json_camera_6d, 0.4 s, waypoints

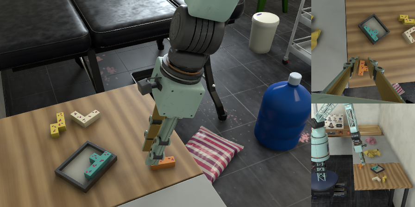R -10 120 821, -26 77 58, -20 -63 75, 35. Camera 1487, -1 -76 -65
{"arm": {"position": [-0.010, 0.120, 0.821], "rotation": [-0.944, -0.078, -0.320, -0.202, -0.629, 0.750], "gripper": 0.035}}

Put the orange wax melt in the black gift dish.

{"arm": {"position": [-0.006, 0.140, 0.837], "rotation": [-0.949, -0.063, -0.310, -0.202, -0.633, 0.747], "gripper": 0.035}}
